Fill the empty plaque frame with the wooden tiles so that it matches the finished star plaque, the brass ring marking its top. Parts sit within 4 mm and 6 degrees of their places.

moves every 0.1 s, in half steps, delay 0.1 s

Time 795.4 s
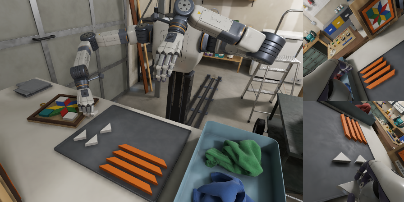C531 R427639441500600500536500407020t517523607i517571608m507544567r490541560l479540554e407571539 L514563403500600500545500589096t515512623i521394624m504394625r487393622l472396602e603541409

R474500523501564498500i501495498m500500497r500501498l500501498
R473500525500564500500t500506499i500494498m500500497r500501498
R473500525500564500500t500506498r500501498l500500498
R472500524500564500500r500501498
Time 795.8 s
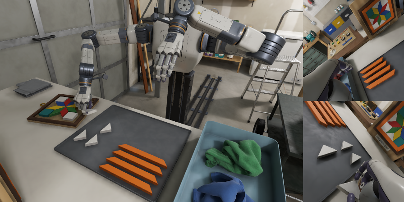C531 R421639446500600500490500400020t517523607i517571608m507544564r490542558l478541552e407569548 L514563403500600500545500589096t515512623i521394624m504394625r487393622l472396602e603541409

R472500524500566500500i501494498m500501499
R472500524500566500500
R473500525500564500500
R473500525500564500500e500504490
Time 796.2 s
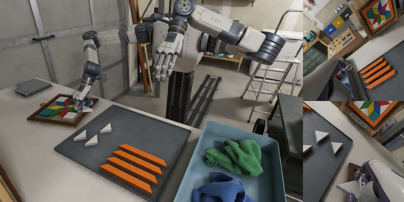C531 R415639451500600500446500416021t517523607i517571608m507545563r490543556l478541551e407571551 L514563403500600500545500589096t515512623i521394624m504394625r487393622l472396602e603541409

R473502525502564501500e499504482
R472502524503564500500
R473500522501564498500
R473500525500566500500
